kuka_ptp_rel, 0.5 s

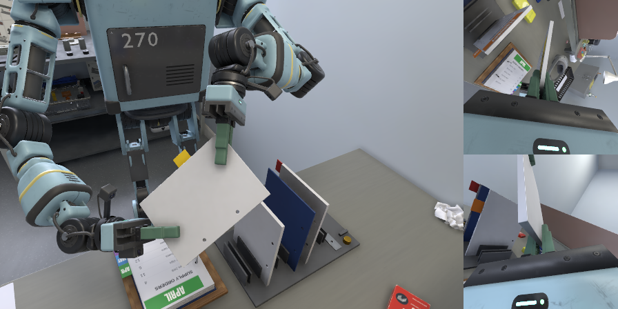R joints 44 23 -46 61 -8 47 4, 581 -96 934, 51 81 30, 51 -56 65, 7. L joints 72 19 -58 106 36 -84 -65, 544 9 1053, 60 -31 -74, 51 -56 65, 7. Torso joints 495. Base. Camera 930 -165 1385, -71 35 -61, 40 91 7

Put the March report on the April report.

R: GRIP(0.0)
L: PTP_REL {A1 -0.06, A2 0.00, A3 -0.03, A4 0.00, A5 -0.17, A6 0.12, A7 0.06}
L: GRIP(43.8)
